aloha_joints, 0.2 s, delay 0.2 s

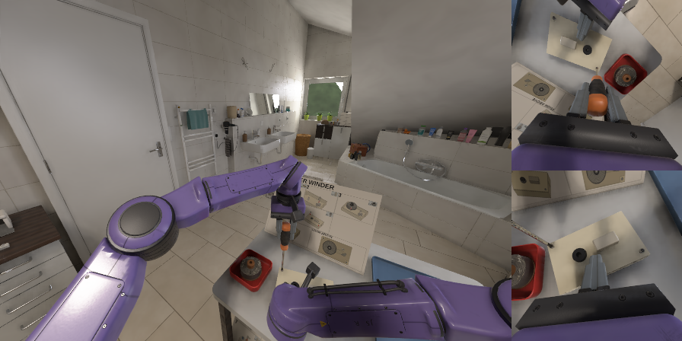R joints 106 18 69 116 24 108 86, 487 -41 56, 65 -21 -73, -32 -95 -1, 0. L joints 119 8 70 60 86 112 -162, 570 27 207, 1 0 -100, -12 99 0, 29. Torso joints 687. Base. Camera 137 21 591, 90 21 -38, 23 -97 0
[2.085, 0.133, 1.214, 1.048, 1.510, 1.950, -2.826, 0.31, 1.858, 0.321, 1.201, 2.030, 0.421, 1.879, 1.501, 0.00, 0.687, 0.000, 0.000, 0.000]

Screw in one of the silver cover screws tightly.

[2.085, 0.110, 1.210, 1.001, 1.501, 1.987, -2.237, 0.00, 1.838, 0.322, 1.196, 2.018, 0.426, 1.863, 1.499, 0.00, 0.687, 0.000, 0.000, 0.000]
